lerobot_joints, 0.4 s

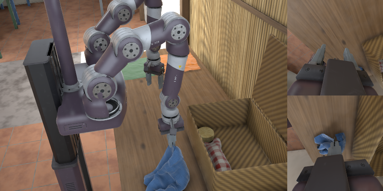R joints -9 43 24 124 1 -12 -87, 309 -150 163, 1 0 -100, 100 7 1, 2. L joints 15 49 -4 141 -2 -5 34, 316 255 210, -1 -1 -100, 72 -69 0, 61. Torso joints 893. Base. Camera 120 -1064 1011, 8 83 -54, 99 -15 -8
{"right_j1.pos": -9.0, "right_j2.pos": 43.5, "right_j3.pos": 24.2, "right_j4.pos": 123.9, "right_j5.pos": 1.4, "right_j6.pos": -12.1, "right_j7.pos": -86.5, "right_grip.pos": 3, "left_j1.pos": 14.7, "left_j2.pos": 49.2, "left_j3.pos": -4.1, "left_j4.pos": 140.7, "left_j5.pos": -2.1, "left_j6.pos": -5.3, "left_j7.pos": 33.8, "left_grip.pos": 65, "t1.pos": 893.0, "forward.pos": 0.0, "left.pos": 0.0, "turn_left.pos": 0.0}

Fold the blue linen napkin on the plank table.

{"right_j1.pos": -14.8, "right_j2.pos": 33.8, "right_j3.pos": 21.5, "right_j4.pos": 130.2, "right_j5.pos": 2.0, "right_j6.pos": -5.8, "right_j7.pos": -81.3, "right_grip.pos": 6, "left_j1.pos": 14.7, "left_j2.pos": 49.2, "left_j3.pos": -4.1, "left_j4.pos": 140.7, "left_j5.pos": -2.2, "left_j6.pos": -5.4, "left_j7.pos": 33.9, "left_grip.pos": 65, "t1.pos": 892.9, "forward.pos": 0.0, "left.pos": 0.0, "turn_left.pos": 0.0}
